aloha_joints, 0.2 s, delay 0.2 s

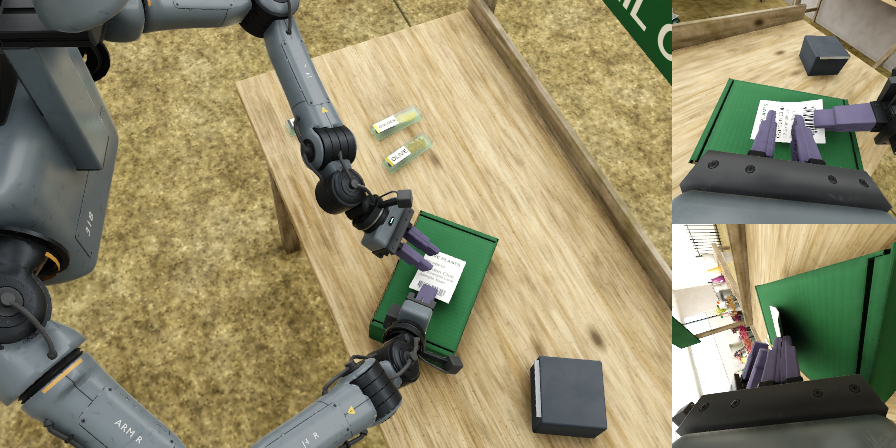R joints 56 39 -85 82 -17 11 -34, 594 -47 110, 36 80 -49, -20 -44 -87, 0. L joints 63 32 -98 98 -5 -45 -92, 594 19 125, 75 -34 -57, -41 -91 0, 24. Torso joints 473. Base. Camera 454 -551 1289, -2 48 -88, 100 0 -2
[1.106, 0.563, -1.717, 1.708, -0.081, -0.783, -1.613, 0.25, 0.983, 0.675, -1.477, 1.425, -0.305, 0.194, -0.598, 0.00, 0.473, 0.000, 0.000, 0.000]

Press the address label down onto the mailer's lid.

[1.094, 0.491, -1.733, 1.569, -0.056, -0.709, -1.624, 0.25, 1.023, 0.649, -1.504, 1.410, -0.388, 0.134, -0.579, 0.00, 0.473, 0.000, 0.000, 0.000]
